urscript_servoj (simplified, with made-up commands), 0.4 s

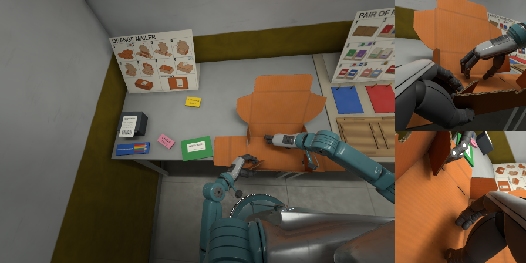R joints 35 18 -55 110 31 -68 -17, 420 23 837, 26 -2 -97, 26 96 5, 44, tips 11 19 123, 20 76 125, 4 80 125. L joints -29 13 6 131 69 -50 -1, 303 127 856, 5 -82 -58, -99 3 -12, 24, tips 16 -31 124, 21 -73 125, 4 -68 125. Torso joints 305. Base. Camera 149 251 1648, 37 16 -91, 5 -99 -15
right: servoj([0.6149, 0.3062, -0.9519, 1.9226, 0.5430, -1.1899, -0.2976])
right: rq_move(138)
right: set_thumb([0.011, 0.019, 0.123])
right: set_index([0.020, 0.076, 0.125])
right: set_middle([0.004, 0.080, 0.125])
left: servoj([-0.5115, 0.2246, 0.1015, 2.2813, 1.1962, -0.8645, -0.0127])
left: rq_move(191)
left: set_thumb([0.016, -0.031, 0.124])
left: set_index([0.021, -0.073, 0.125])
left: set_middle([0.004, -0.068, 0.125])
set_torso([0.305])
set_base([0.000, 0.000, 0.0000])

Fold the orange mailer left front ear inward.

right: servoj([0.6008, 0.3135, -0.9549, 1.8987, 0.5493, -1.1649, -0.3092])
right: rq_move(124)
right: set_thumb([0.015, 0.016, 0.124])
right: set_index([0.021, 0.078, 0.125])
right: set_middle([0.004, 0.079, 0.125])
left: servoj([-0.5128, 0.2301, 0.1075, 2.2790, 1.2080, -0.8652, -0.0166])
left: rq_move(211)
left: set_thumb([0.016, -0.035, 0.123])
left: set_index([0.021, -0.068, 0.125])
left: set_middle([0.004, -0.064, 0.124])
set_base([0.000, 0.000, -0.0002])
